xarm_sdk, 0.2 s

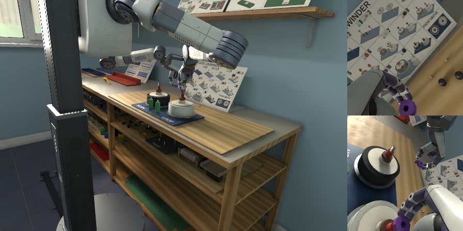R 432 -97 963, 4 -2 -100, 49 87 0, 23, tips 15 27 124, 24 65 125, 6 65 125, -10 42 56, -22 42 51. L 570 127 931, 1 0 -100, -97 25 -1, 23, tips 15 -29 124, 24 -66 125, 6 -68 125, -10 -42 57, -22 -41 51. Base. Camera -333 -915 1208, 62 71 -33, 77 -64 5
right.set_servo_cartesian([431.9, -96.5, 962.8, 179.8, 2.7, 150.4])
right.set_gripper_position(205)
right.move_thumb(15.1, 27.1, 124.1)
right.move_index(23.9, 65.2, 124.9)
right.move_middle(6.0, 65.3, 125.1)
right.move_ring(-10.1, 42.2, 56.1)
right.move_little(-21.9, 42.0, 51.0)
left.set_servo_cartesian([570.2, 127.1, 931.2, -179.5, 0.1, -104.7])
left.set_gripper_position(200)
left.move_thumb(15.2, -29.3, 123.6)
left.move_index(23.8, -66.2, 124.9)
left.move_middle(5.6, -67.5, 125.1)
left.move_ring(-10.3, -41.7, 56.6)
left.move_little(-21.8, -41.2, 51.4)
base.move(0.0, 0.0, 0.0)

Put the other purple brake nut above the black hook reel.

right.set_gripper_position(72)
right.move_thumb(16.8, 47.0, 118.1)
right.move_index(22.5, 57.0, 122.6)
right.move_middle(5.5, 55.8, 121.7)
right.move_ring(-10.4, 42.0, 56.4)
right.move_little(-21.2, 41.2, 51.6)
left.set_servo_cartesian([519.7, 122.3, 957.2, -179.9, 0.0, -104.8])
left.set_gripper_position(70)
left.move_thumb(16.4, -46.9, 117.7)
left.move_index(22.3, -58.3, 123.0)
left.move_middle(6.3, -58.9, 122.4)
left.move_ring(-10.6, -41.9, 56.5)
left.move_little(-21.7, -42.2, 50.4)
base.move(-0.1, 0.0, 0.0)
